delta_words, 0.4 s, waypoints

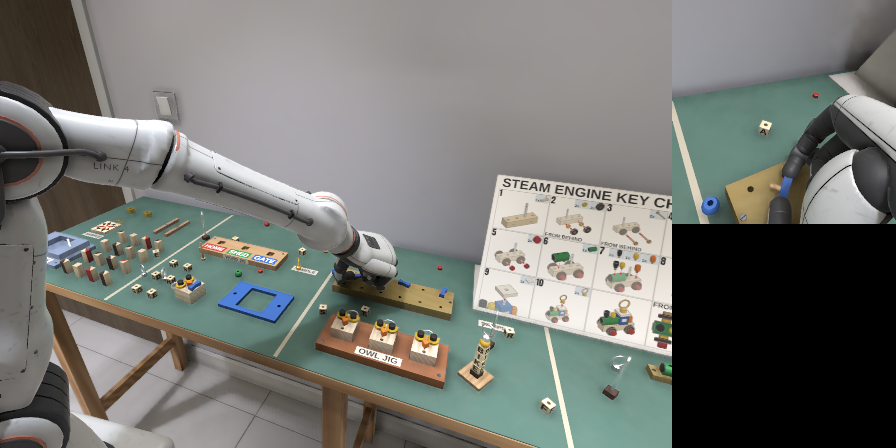R 64 505 706, -13 93 34, 93 0 36, 10, tips 24 44 154, 25 88 156, 9 62 91, -14 59 80, -31 59 73. Camera 530, 1 45 89, 100 -2 0

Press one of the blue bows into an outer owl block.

R left 1 up 6 away 1 tipnear 8 tipright 3 close 10t501506498i501494498m500502498r499501500l501500500
